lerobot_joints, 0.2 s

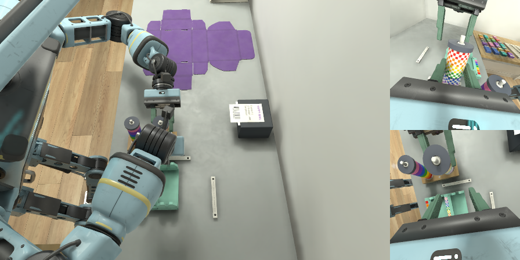R joints 141 34 -106 106 -65 59 -26, 488 -56 165, -1 42 -91, 100 1 0, 64. L joints 85 46 -63 111 -61 40 -55, 473 28 142, 1 -96 -28, -100 0 -1, 41. Torso joints 351. Base. Camera 574 -431 882, 0 52 -85, 100 -1 -1
{"right_j1.pos": 140.9, "right_j2.pos": 34.3, "right_j3.pos": -106.1, "right_j4.pos": 106.2, "right_j5.pos": -64.8, "right_j6.pos": 58.7, "right_j7.pos": -25.7, "right_grip.pos": 59, "left_j1.pos": 85.4, "left_j2.pos": 45.9, "left_j3.pos": -63.1, "left_j4.pos": 111.4, "left_j5.pos": -60.7, "left_j6.pos": 39.6, "left_j7.pos": -54.9, "left_grip.pos": 37, "t1.pos": 350.7, "forward.pos": 0.0, "left.pos": 0.0, "turn_left.pos": 0.0}

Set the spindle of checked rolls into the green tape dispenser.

{"right_j1.pos": 136.6, "right_j2.pos": 38.0, "right_j3.pos": -105.5, "right_j4.pos": 99.8, "right_j5.pos": -63.0, "right_j6.pos": 58.8, "right_j7.pos": -36.3, "right_grip.pos": 59, "left_j1.pos": 97.5, "left_j2.pos": 43.0, "left_j3.pos": -70.5, "left_j4.pos": 112.5, "left_j5.pos": -70.8, "left_j6.pos": 40.9, "left_j7.pos": -37.7, "left_grip.pos": 27, "t1.pos": 350.9, "forward.pos": 0.0, "left.pos": -0.1, "turn_left.pos": 0.0}
